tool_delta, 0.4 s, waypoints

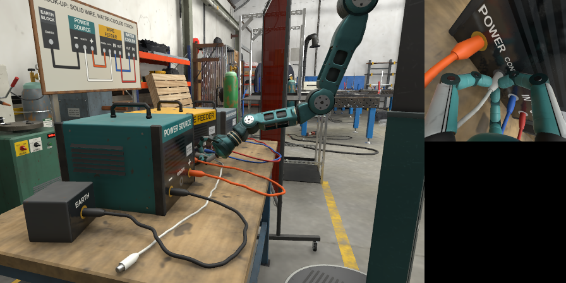R -52 295 1073, -80 44 41, 20 -45 87, 12, tips 0 -15 136, 12 7 134, -12 7 137. Base. Camera 344, 0 22 98, 100 1 0

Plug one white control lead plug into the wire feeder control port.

R501500502500500500499t500499500i500500500m499501501 B500500500
